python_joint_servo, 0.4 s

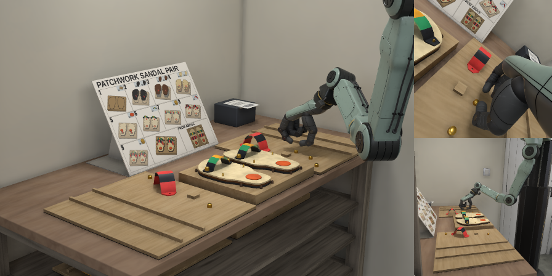R joints 81 13 99 27 -82 -41, 266 -517 36, 3 -2 -100, 80 -60 3, 11, tips 22 35 129, 24 77 131, 8 52 89, -13 48 79. Torso joints 684. Base. Camera 492 1506 673, 3 -96 -29, -100 -3 1
arm.servo_j([1.419, 0.227, 1.719, 0.463, -1.439, -0.712])
arm.gripper.move(0.011)
arm.move_thumb(0.022, 0.035, 0.129)
arm.move_index(0.024, 0.077, 0.131)
arm.move_middle(0.008, 0.052, 0.089)
arm.move_ring(-0.013, 0.048, 0.079)
torso.move(0.684)
base.move(0.000, 0.000, 0.000)

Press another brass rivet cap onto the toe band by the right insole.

arm.servo_j([1.417, 0.221, 1.712, 0.458, -1.422, -0.718])
arm.move_index(0.023, 0.077, 0.131)
arm.move_middle(0.008, 0.053, 0.089)
arm.move_ring(-0.013, 0.049, 0.079)
